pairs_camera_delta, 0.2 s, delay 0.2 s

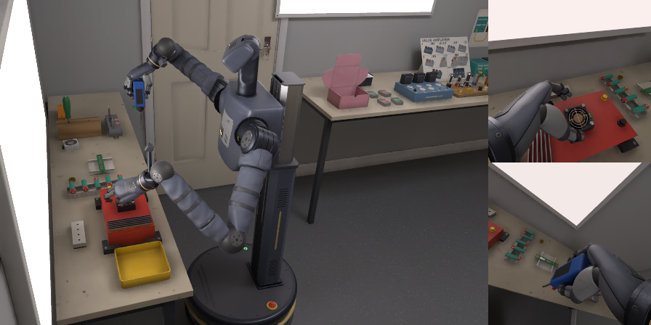R -417 -264 1808, -12 85 51, -97 1 -24, 36, tips 16 17 124, 21 67 126, 4 67 126, -12 55 120, -28 60 109. L -405 111 1553, -27 42 87, 93 -13 35, 79, tips 15 1 125, 24 -93 126, 6 -94 125, -10 -40 67, -22 -39 60. Camera 1041, 7 -86 -51

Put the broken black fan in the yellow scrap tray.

R: position x=+0 y=-1 z=-1 grip=-15 thumb thumb_x=+2 thumb_y=+41 thumb_z=-14 index index_x=-1 index_y=-26 index_z=-10 middle middle_x=+1 middle_y=-15 middle_z=-6 ring ring_x=+0 ring_y=-2 ring_z=-1 | L: position x=-6 y=+22 z=+29 rotation rx=+0.5 ry=+0.1 rz=+0.0 grip=+1 thumb thumb_x=+0 thumb_y=+0 thumb_z=+0 index index_x=+0 index_y=+0 index_z=+0 middle middle_x=+0 middle_y=+0 middle_z=+0 little little_x=+0 little_y=+0 little_z=+0
